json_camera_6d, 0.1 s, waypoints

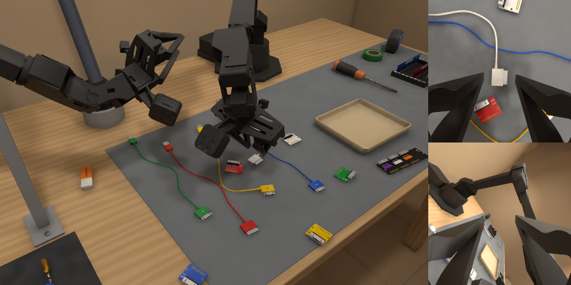R -70 -182 684, 63 -56 54, 31 -46 -83, 39. L 84 14 743, 24 62 75, 70 42 -58, 39. Camera 498, -1 -79 -61
{"right": {"position": [-0.070, -0.182, 0.684], "rotation": [-0.712, -0.691, 0.121, 0.305, -0.461, -0.834], "gripper": 0.039}, "left": {"position": [0.084, 0.014, 0.743], "rotation": [0.670, -0.662, 0.335, 0.702, 0.419, -0.576], "gripper": 0.039}}

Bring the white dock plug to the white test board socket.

{"right": {"position": [-0.070, -0.183, 0.684], "rotation": [-0.714, -0.689, 0.121, 0.305, -0.463, -0.832], "gripper": 0.039}, "left": {"position": [0.085, 0.024, 0.751], "rotation": [0.659, -0.669, 0.343, 0.713, 0.411, -0.568], "gripper": 0.039}}
